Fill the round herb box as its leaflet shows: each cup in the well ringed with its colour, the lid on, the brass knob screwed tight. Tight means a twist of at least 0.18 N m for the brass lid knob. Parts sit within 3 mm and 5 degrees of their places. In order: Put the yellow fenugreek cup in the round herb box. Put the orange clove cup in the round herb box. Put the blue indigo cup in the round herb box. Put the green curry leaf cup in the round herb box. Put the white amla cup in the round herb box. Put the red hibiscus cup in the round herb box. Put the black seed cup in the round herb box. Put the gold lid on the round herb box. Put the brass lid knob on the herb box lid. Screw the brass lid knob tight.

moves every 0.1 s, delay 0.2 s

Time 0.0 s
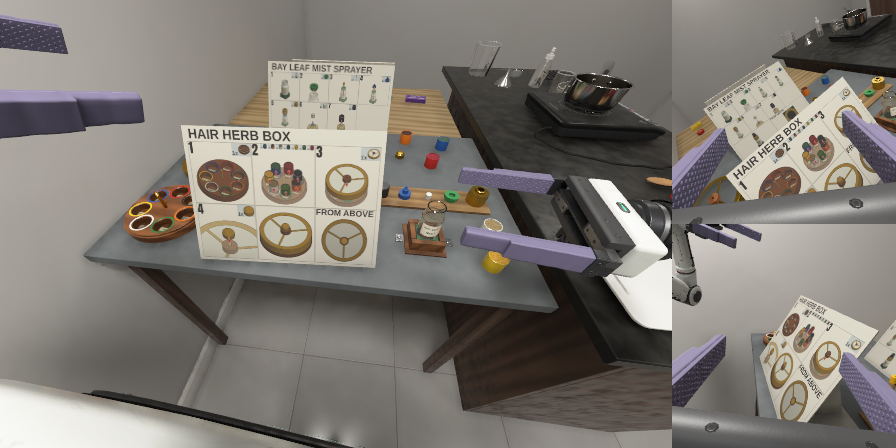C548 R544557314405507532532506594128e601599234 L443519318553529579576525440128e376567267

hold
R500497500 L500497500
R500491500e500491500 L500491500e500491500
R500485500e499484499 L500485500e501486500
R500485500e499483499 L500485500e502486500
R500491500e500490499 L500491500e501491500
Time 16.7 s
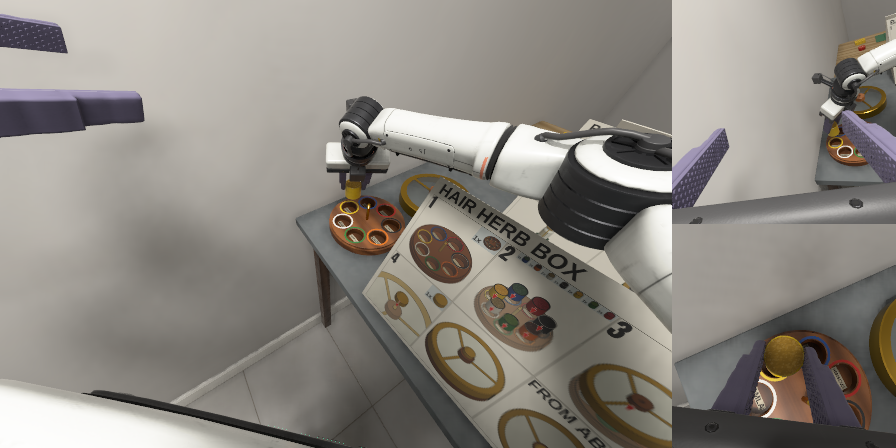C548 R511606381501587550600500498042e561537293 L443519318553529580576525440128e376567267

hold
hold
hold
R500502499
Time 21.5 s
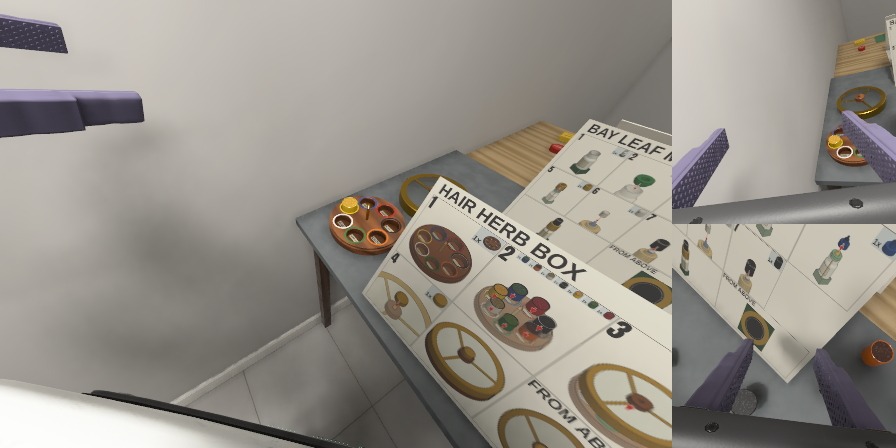C548 R676592287521581555593501464068e629543183 L443519318553529579576525440128e376567267

R557513485500505499500
R558517495500509499500
R556522505499512500500
R548528514499513500500
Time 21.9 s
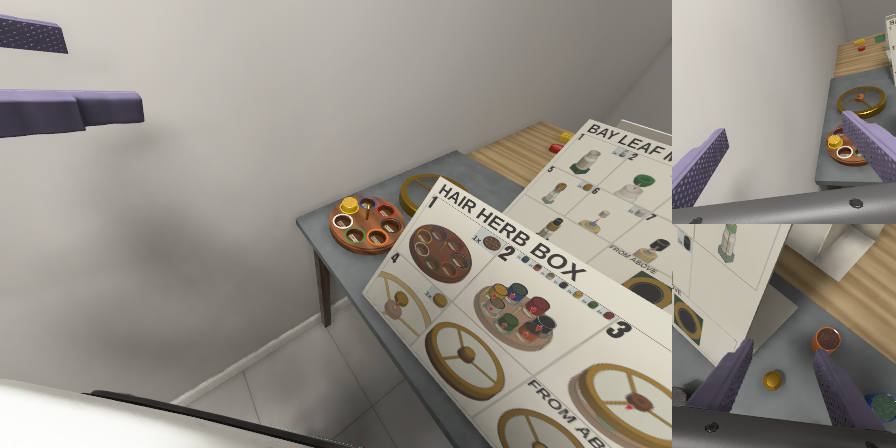C548 R701598281526581553590501456068e632541190 L443519318553529579576525440128e376567267

R539531517499512499500
R524529511499508499500
R511524505500504499500
R503514501500502499500
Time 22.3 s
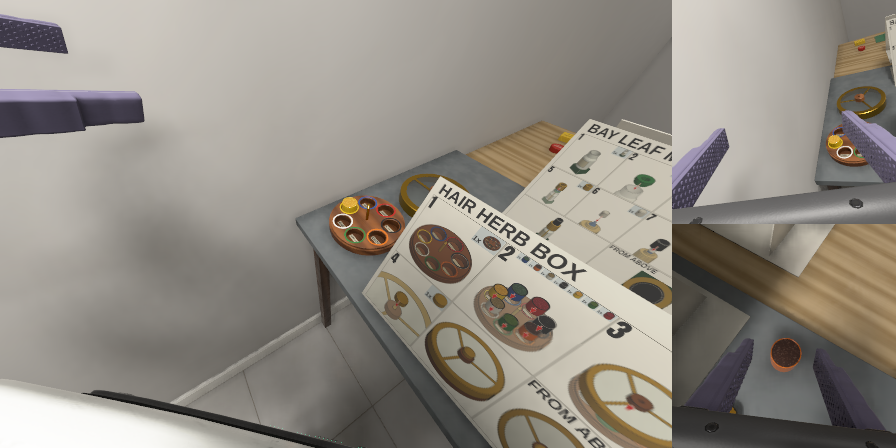C548 R717609286533581548582501443068e636538207 L443519318553529579576525440128e376567267

R500505501
hold
hold
hold
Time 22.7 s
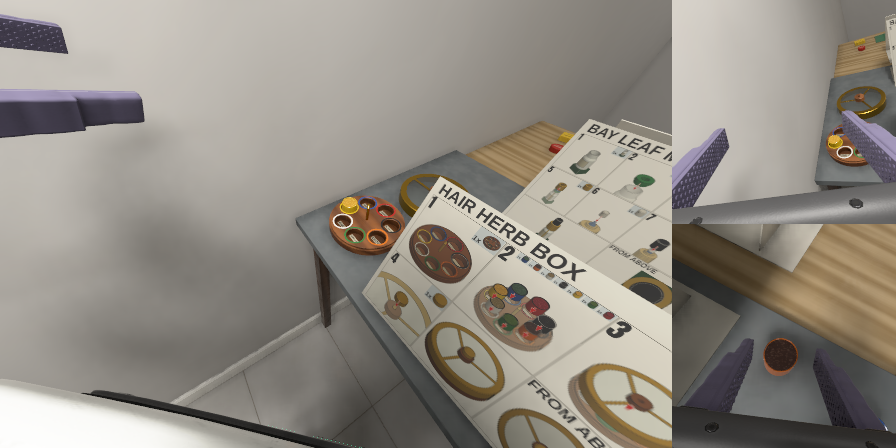C548 R719614286534581547581500441068e637538213 L443519318553529579576525440128e376567267

R500509502
R501517505
R502520506
R503517505501500499460
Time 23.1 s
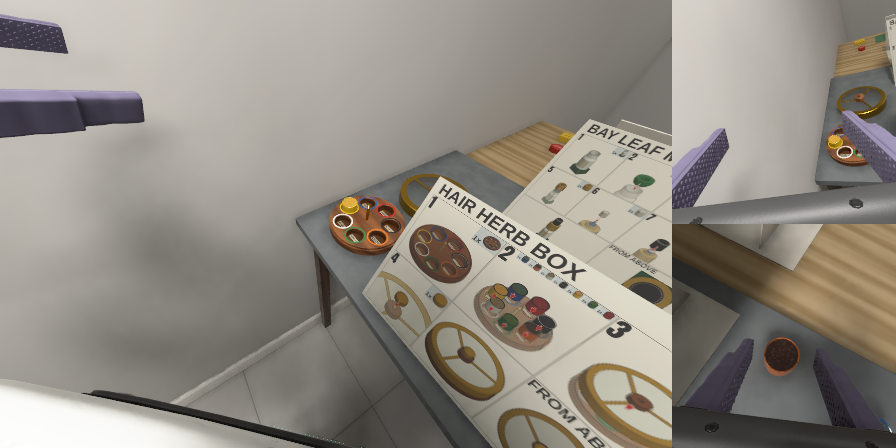C548 R719616287534581547581500441068e637538214 L443519318553529579576525440128e376567267

R502510502501500499460
R501503501500500500460
R500500500
R500500500500500500460
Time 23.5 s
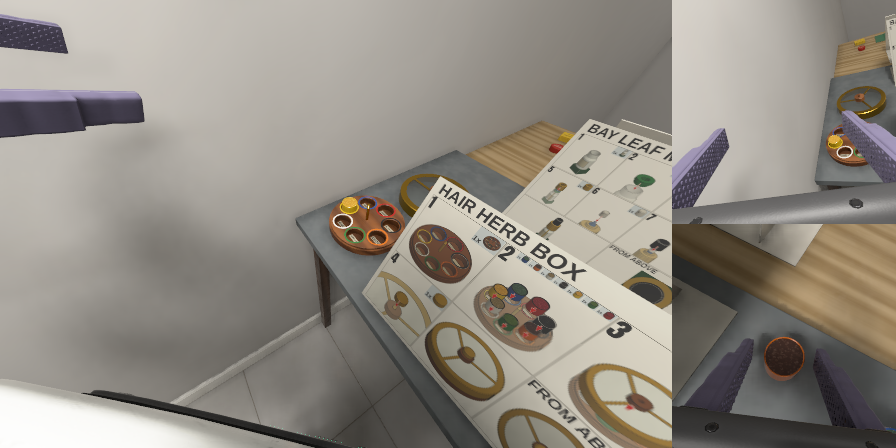C548 R720622289535581548581500441064e636541219 L443519318553529579576525440128e376567267

R500500499500500500490
R500498499500500500490
R499489500500500500490
R496477499500499500500
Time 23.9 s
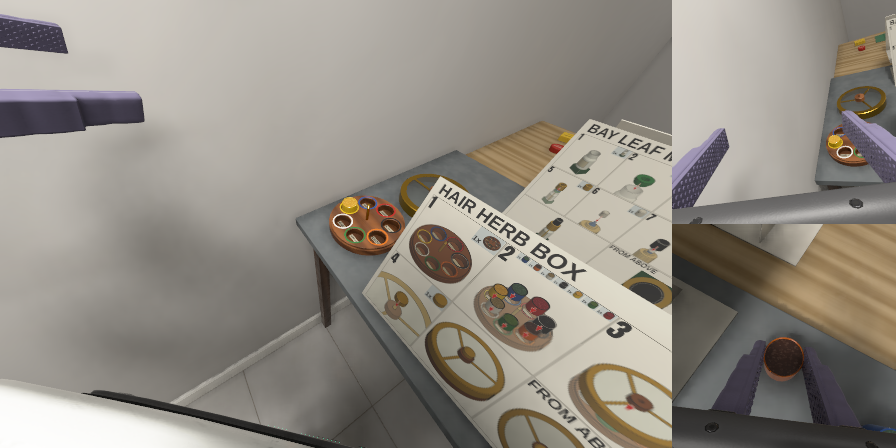C548 R719622289535581548581500441042e636541219 L443519318553529579576525440128e376567267

R486465497500496500500
R475457494500493501500
R463458490500490501500
R453463488500488500500
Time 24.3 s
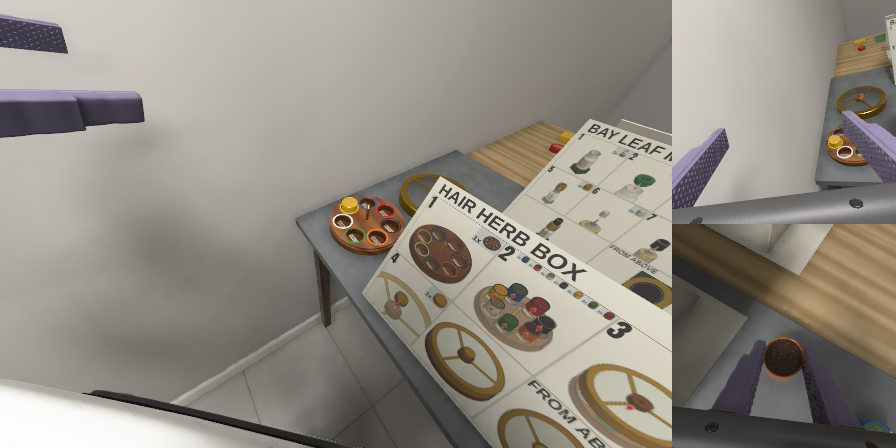C548 R714608287532581549584500445042e636538206 L443519318553529580576525440128e376567267

R448468489500486500500e487514456
R445470493500486501500
R443475502500488501500
R441480511500490501500
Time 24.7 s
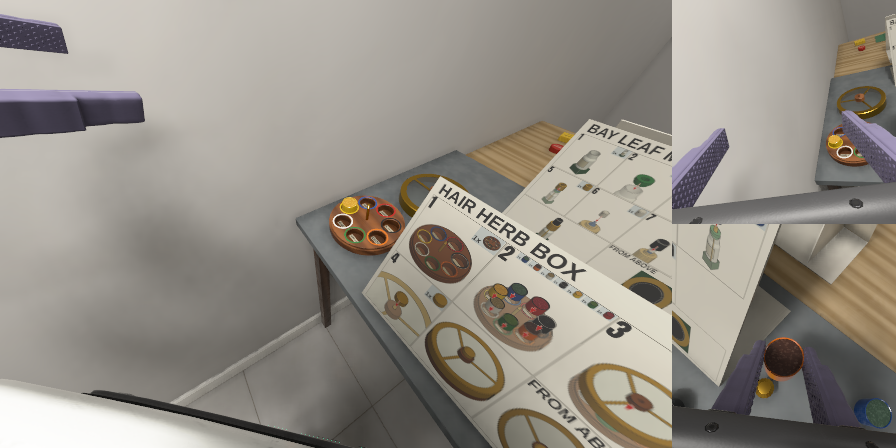C548 R695595283525581554591499460042e632541190 L443519318553529579576525440128e376567267

R442484520500492501500
R443488527500495502500e502499504
R445490532500497501500e506497513
R447491535e508496518
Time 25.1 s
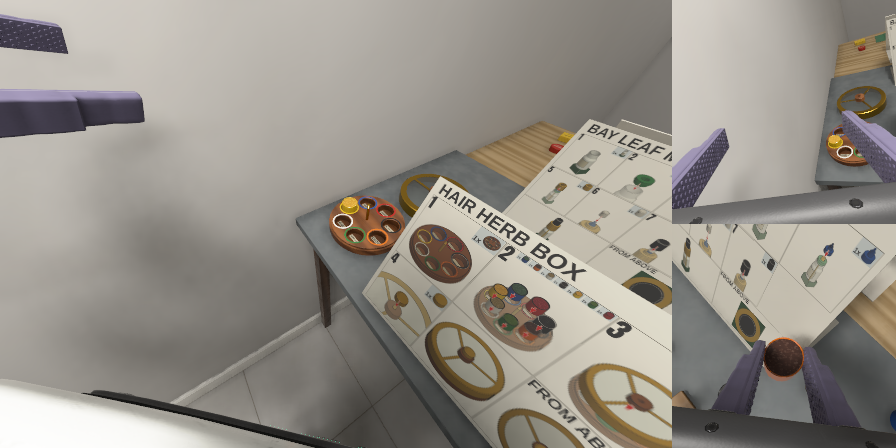C548 R668586290517581557596500472042e629542183 L443518318553529580576525440128e376567267

R448493536500500501500
R450494538500501501500
R451496539500503501500
R452495540500504500500
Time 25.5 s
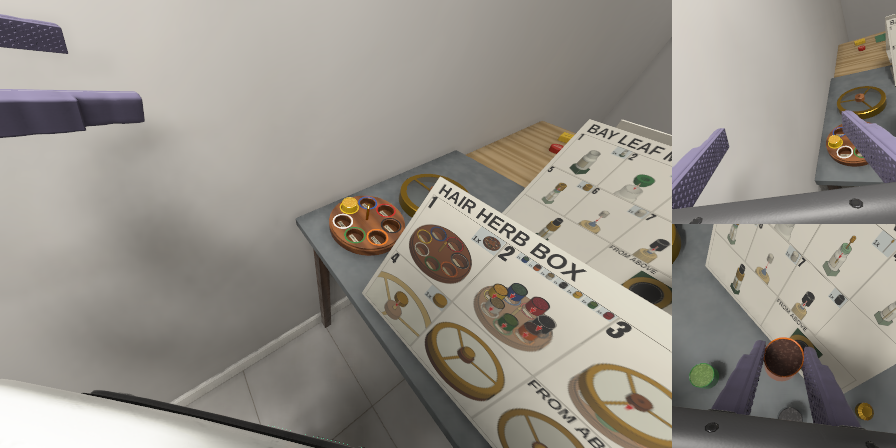C548 R648583304517581557596500472042e632541190 L443519318553529580576525440128e376567267

R453495540500505500500
R453495539501506500500
R453495539501506501500
R453495539500507501500e491482565
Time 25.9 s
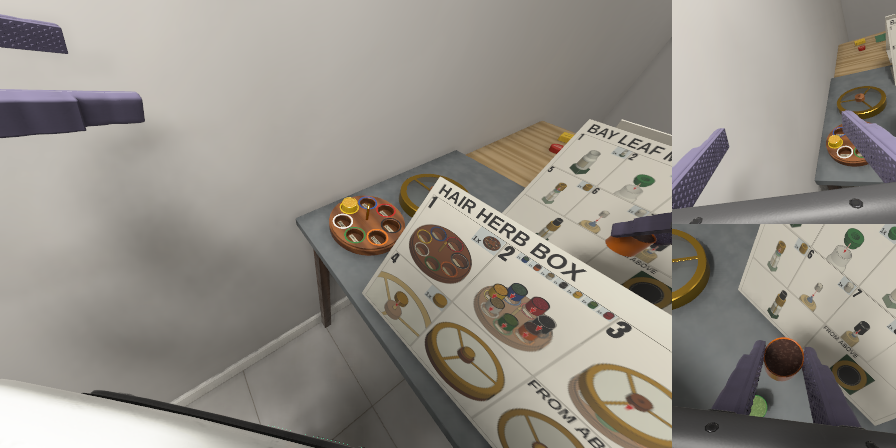C548 R627581321521581555594500465042e636535210 L443519318553529580576525440128e376567267

R454494539500509500500
R454494539501510500500
R452495537501511500500
R451494535500511500500
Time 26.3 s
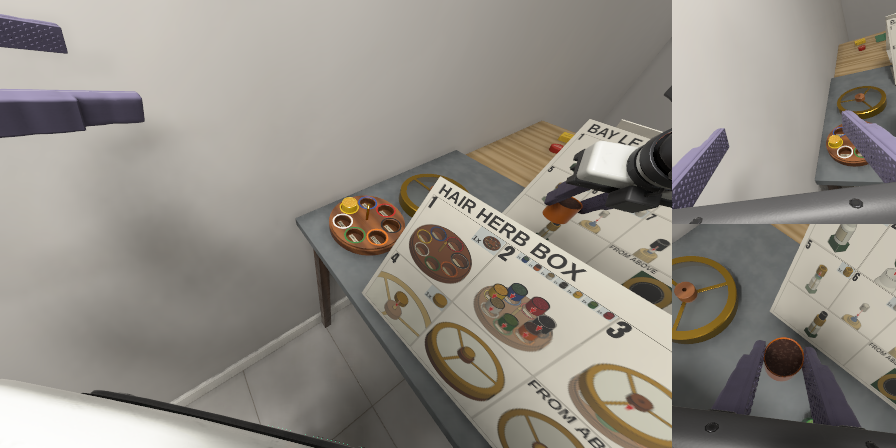C548 R604578340528581552588500452042e630526245 L443519318553529580576525440128e376567267

R449494533501512500500
R447495531501513500500e448489555
R446497527501514500500e440485550
R444498522501514500500
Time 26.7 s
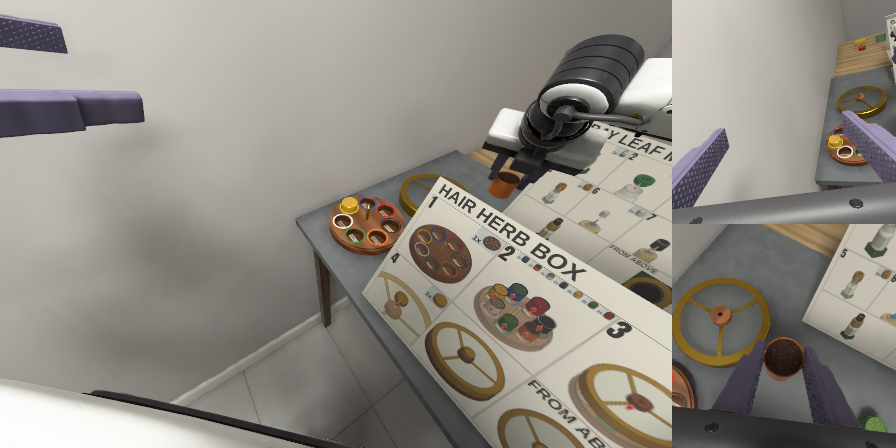C548 R582576355537581545577500436042e611522272 L443519318553529580576525440128e376567267

R442503515501514500500
R441510508500513500500
R444520500500510500500
R449530492501507500500
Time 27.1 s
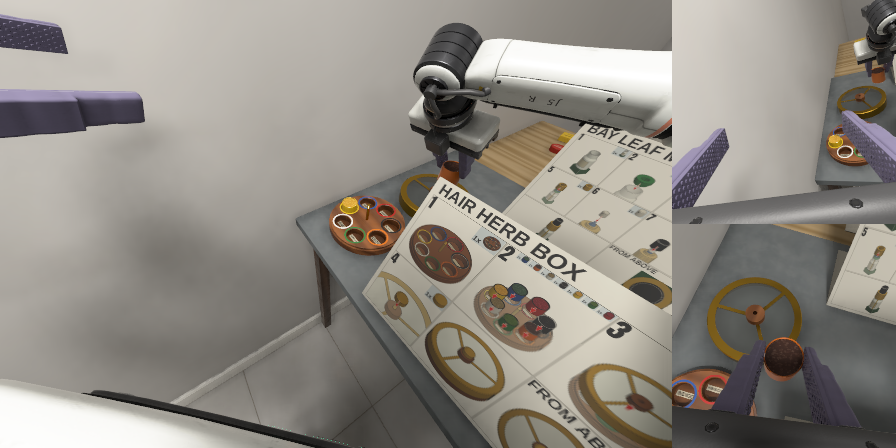C548 R560577362545581537563500422042e590520285 L443519318553529580576525440128e376567267

R455539487501504500500
R461545485
R466548485
R471548487
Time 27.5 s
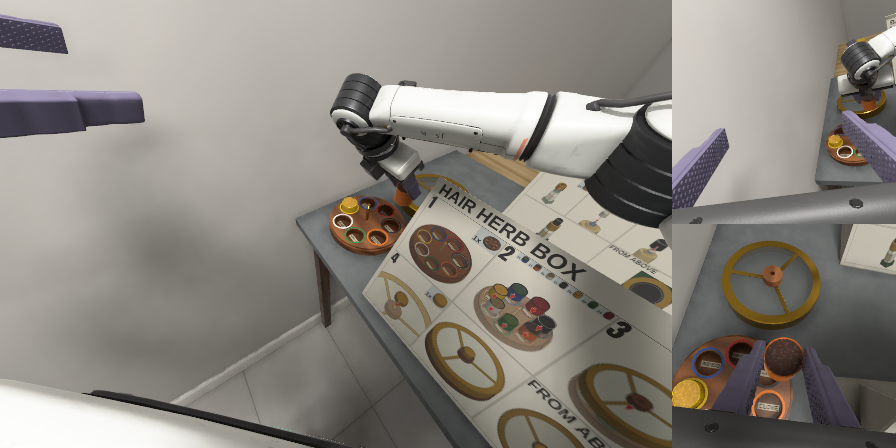C548 R539591358549581533555500417042e568527292 L443519318553529580576525440128e376567267

R482539491
R492528496
R498515499
hold
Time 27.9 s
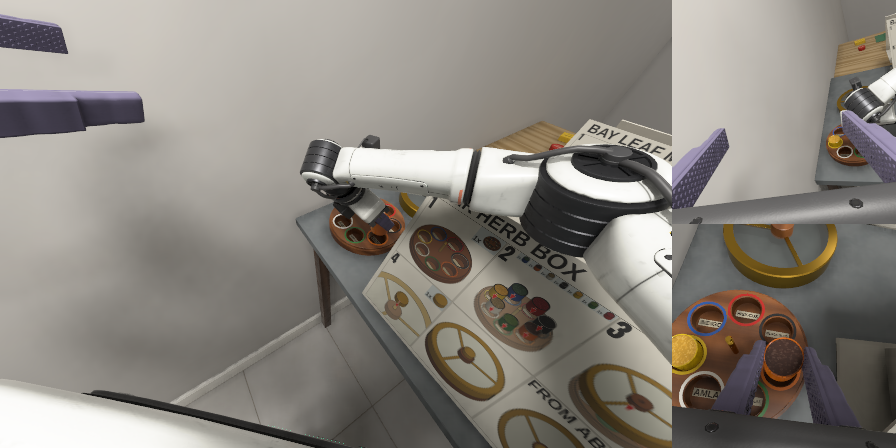C548 R529610353549581533555500417042e559538293 L443519318553529579576525440128e376567267

R500500500500499500500
hold
R501500500500500500500
R501506500
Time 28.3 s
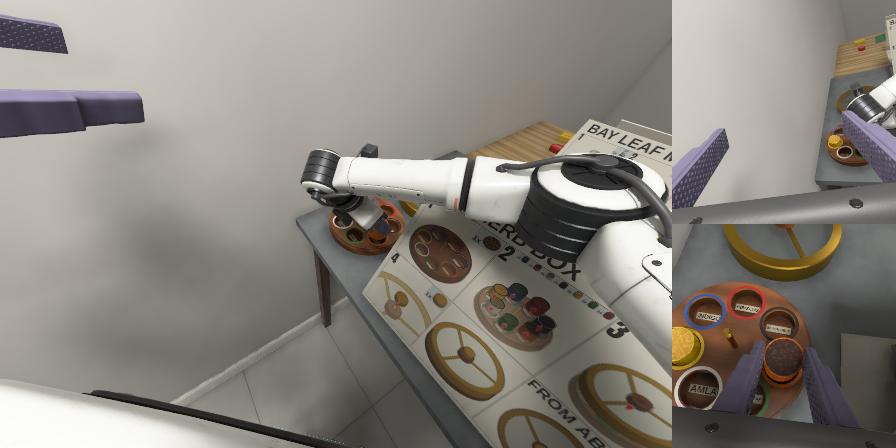C548 R528612353549581533556500417042e558540293 L443519318553529579576525440128e376567267

R500514499
R500518499
R500518499500500500514
R500511500500500500512
